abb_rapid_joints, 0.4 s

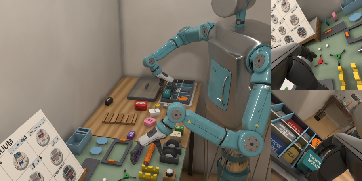R joints 14 75 -35 101 95 -94 -136, 236 -431 842, -1 -1 -100, -88 47 0, 39, tips 16 19 124, 24 72 125, 7 72 125. L joints 27 25 -19 107 17 -84 24, 524 238 907, 0 0 -100, -100 0 0, 96, tips 15 12 123, 21 -106 124, 4 -106 125. Torso joints 345. Base. Camera 758 1203 1668, -18 -89 -43, -98 21 -3
T_ROB_R: MoveAbsJ [13.5,75.1,-35.4,100.6,95.2,-93.9,-135.7], vmax, fine, tool0;
T_ROB_R: g_MoveTo 38.6;
T_ROB_R: Set_thumb [15.5,18.7,124.0];
T_ROB_R: Set_index [23.6,72.2,125.1];
T_ROB_R: Set_middle [6.9,72.4,125.1];
T_ROB_L: MoveAbsJ [27.2,24.9,-19.3,107.2,17.3,-83.6,24.4], vmax, fine, tool0;
T_ROB_L: g_MoveTo 96.0;
T_ROB_L: Set_thumb [15.2,12.0,123.1];
T_ROB_L: Set_index [21.2,-105.6,124.2];
T_ROB_L: Set_middle [4.1,-106.2,125.3];
Set_torso [344.6];
Set_base [0.0,0.0,0.0];

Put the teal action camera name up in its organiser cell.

T_ROB_R: MoveAbsJ [13.4,73.3,-36.1,98.9,93.7,-93.4,-136.2], vmax, fine, tool0;
T_ROB_R: g_MoveTo 23.9;
T_ROB_R: Set_thumb [16.0,28.2,122.7];
T_ROB_R: Set_index [22.8,67.6,124.2];
T_ROB_R: Set_middle [6.7,67.1,123.8];
Set_base [0.0,0.1,0.0];
